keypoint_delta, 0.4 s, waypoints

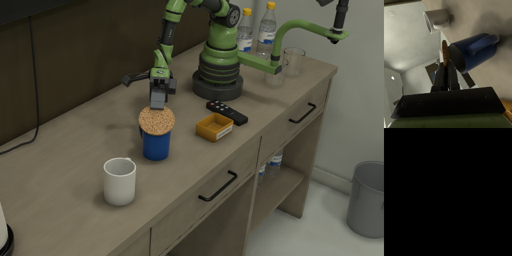R -36 809 1444, -2 45 -89, 1 89 45, 5. Camera 1704, 4 52 86, 100 -8 0

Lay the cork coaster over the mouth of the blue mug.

R500502504500463481500539520
